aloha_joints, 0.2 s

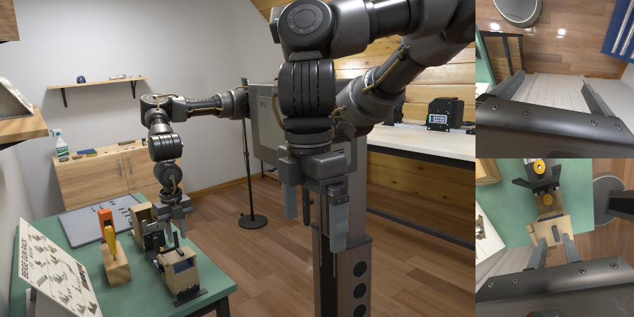R joints 96 3 -111 98 -69 2 86, 476 -37 1038, 1 -1 -100, -99 -14 -1, 30. L joints -4 124 9 119 -75 31 127, 353 514 1282, 0 0 -100, 0 100 0, 110. Torso joints 895. Base. Camera 616 903 1527, -35 -90 -27, -92 39 -9
[-0.070, 2.160, 0.158, 2.082, -1.314, 0.539, 2.222, 1.00, 1.670, 0.057, -1.939, 1.703, -1.211, 0.042, 1.496, 0.28, 0.895, 0.000, 0.000, 0.000]

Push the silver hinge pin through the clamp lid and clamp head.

[-0.072, 2.162, 0.162, 2.086, -1.313, 0.540, 2.228, 1.00, 1.708, 0.198, -1.915, 1.836, -1.223, -0.011, 1.579, 0.28, 0.894, 0.000, 0.000, 0.000]
